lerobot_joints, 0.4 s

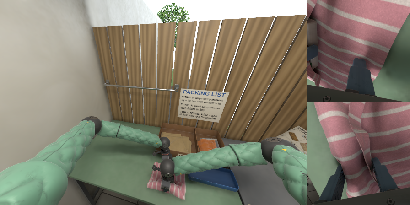R joints 75 23 -116 116 -121 69 13, 515 34 25, 4 0 -100, 100 0 4, 47. L joints 71 33 -106 99 -89 62 -25, 629 38 17, -30 -21 -93, 95 0 -30, 0. Torso joints 833. Base. Camera 155 24 822, 86 22 -46, 25 -97 0
{"right_j1.pos": 75.1, "right_j2.pos": 22.9, "right_j3.pos": -116.4, "right_j4.pos": 116.1, "right_j5.pos": -121.1, "right_j6.pos": 69.3, "right_j7.pos": 13.1, "right_grip.pos": 43, "left_j1.pos": 71.3, "left_j2.pos": 33.0, "left_j3.pos": -106.2, "left_j4.pos": 99.4, "left_j5.pos": -89.0, "left_j6.pos": 62.3, "left_j7.pos": -24.7, "left_grip.pos": 0, "t1.pos": 833.1, "forward.pos": 0.0, "left.pos": 0.0, "turn_left.pos": 0.0}

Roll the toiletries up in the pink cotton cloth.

{"right_j1.pos": 75.2, "right_j2.pos": 22.9, "right_j3.pos": -116.4, "right_j4.pos": 116.1, "right_j5.pos": -121.1, "right_j6.pos": 69.4, "right_j7.pos": 13.0, "right_grip.pos": 41, "left_j1.pos": 71.2, "left_j2.pos": 32.9, "left_j3.pos": -106.0, "left_j4.pos": 98.7, "left_j5.pos": -88.7, "left_j6.pos": 62.5, "left_j7.pos": -25.4, "left_grip.pos": 0, "t1.pos": 833.0, "forward.pos": 0.0, "left.pos": 0.0, "turn_left.pos": 0.0}
